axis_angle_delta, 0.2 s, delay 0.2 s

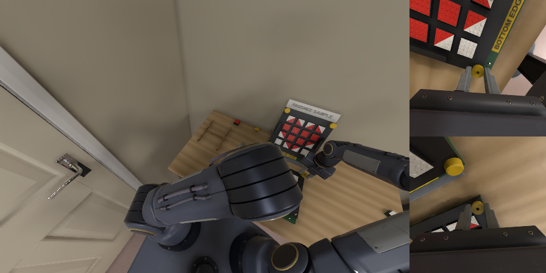R 479 -330 870, 0 0 -100, -47 -88 0, 24. L 312 -103 871, 0 0 -100, -99 -12 0, 24. Base. Camera 41 25 1546, 56 22 -80, 37 -93 0

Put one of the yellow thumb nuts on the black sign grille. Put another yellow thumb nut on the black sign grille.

right position: 0.0 0.1 -0.5; gripper: 1.5
left position: 0.1 0.0 -0.5; gripper: 1.5
base: 0.0 0.0 0.0
